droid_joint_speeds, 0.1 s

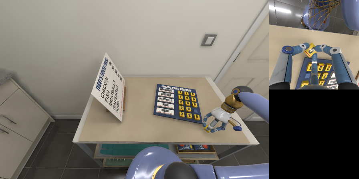R joints -83 -61 -101 102 -46 90 -72, 314 -269 70, -24 30 -92, 39 90 19, 22, tips 0 -24 146, 9 5 142, -19 13 146. Torso joints 505. Base. Camera 21 152 681, 70 1 -71, 1 -100 0

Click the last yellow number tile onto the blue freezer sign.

[0.07, 0.12, -0.09, -0.15, 0.42, -0.39, 1.08, 0.95, 0.000, 0.000, 0.000, 0.000, 0.000, 0.000, 0.000, 0.000, 0.000, 0.000, 0.000, 0.000, 0.00]
